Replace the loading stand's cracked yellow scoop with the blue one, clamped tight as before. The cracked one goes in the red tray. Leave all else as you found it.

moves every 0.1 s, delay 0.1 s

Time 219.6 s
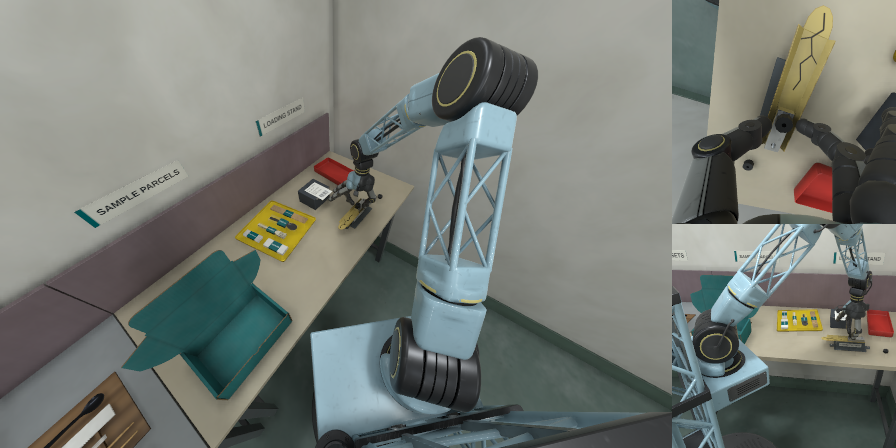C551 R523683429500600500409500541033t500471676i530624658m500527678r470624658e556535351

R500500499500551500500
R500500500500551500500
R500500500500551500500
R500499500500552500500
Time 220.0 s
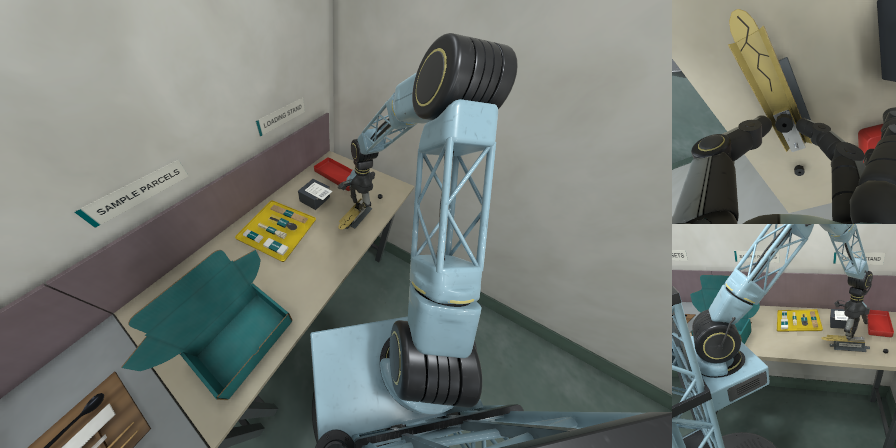C551 R523683429500600500461500592033t500471676i530624657m500527678r470624657e546533349

R500500500500552500500
R499500500500551500500
R500500499500551500500
R500500500500551500500
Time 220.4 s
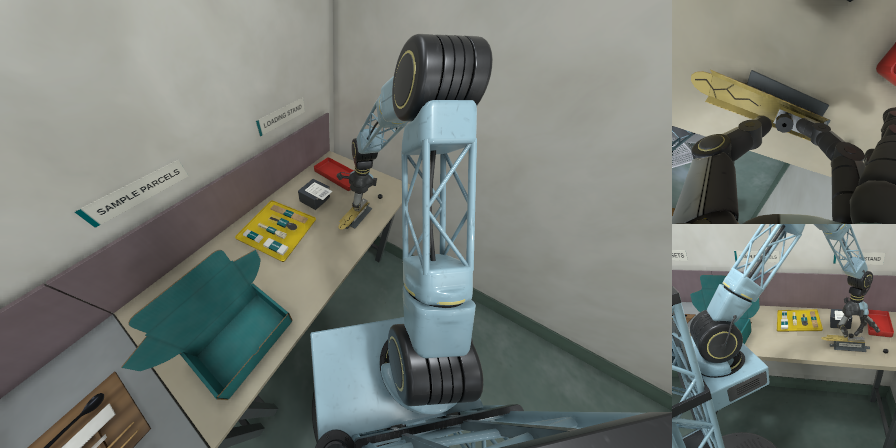C551 R523683429500600500534500594033t500471676i530624657m500527678r470624657e536532348

R500500500500551500500e481501498
R499500500500552500500
R500500499500552500500
R499500500500551501500
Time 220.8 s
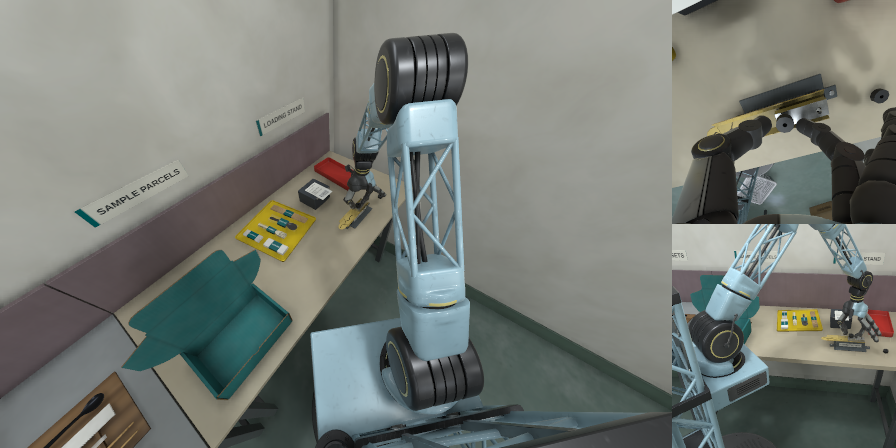C551 R523683429500600500589500546033t500471676i530624657m500527678r470624657e527532346

R500500500500551500500
R501500500499552500500
R500500500499552500500
R500501500500551500500
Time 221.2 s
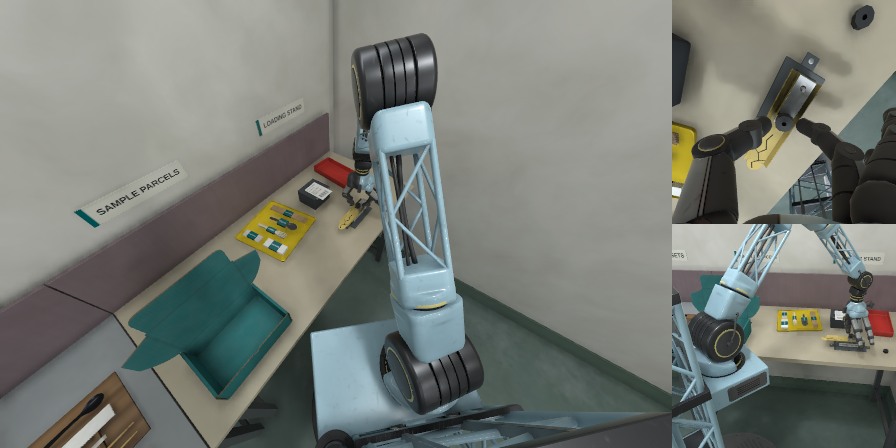C551 R523683429500600500596500474033t500471676i530624657m500527678r470624657e517533345

R500502500500551500500
R500502500500551500500
R500502501499551500500
R500502500499551500500
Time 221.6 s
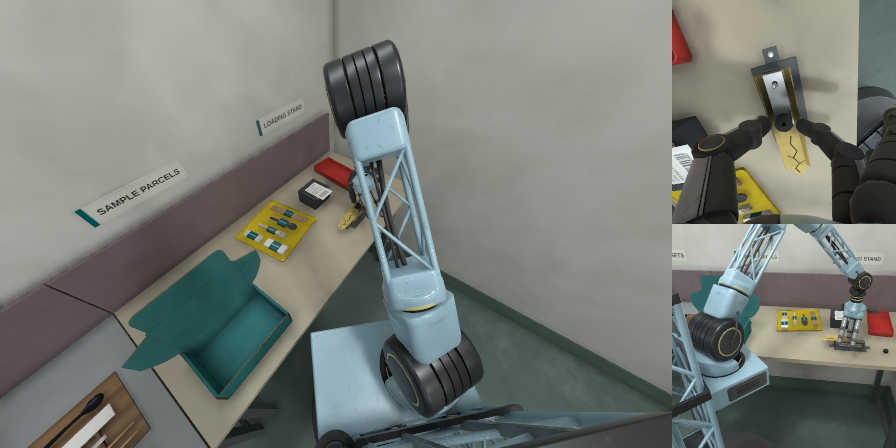C551 R523683429500600500553500415033t500471676i530624657m500527678r470624657e507536344

R500503500500548500500
R500502500500531500500
R500500499500512500500
R501500500
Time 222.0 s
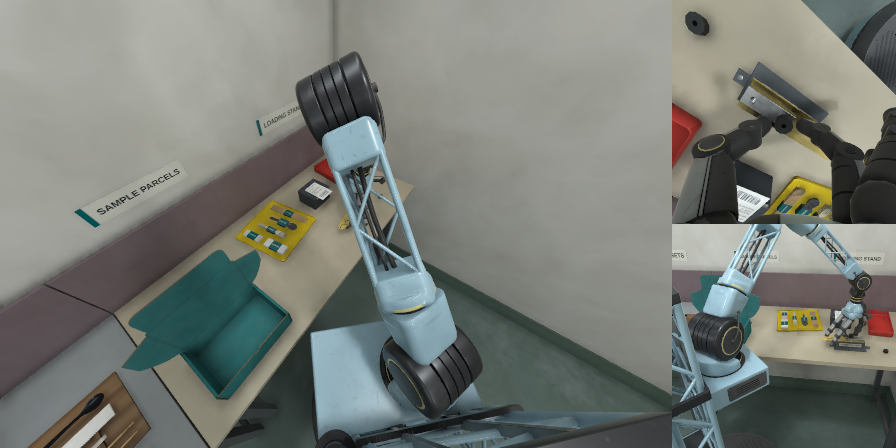C551 R523684429500600500493500400033t500471676i530624657m500527678r470624657e498539344

hold
Rt500501501m500498500
Rt500504501m500494500
Rt500504500e495502500
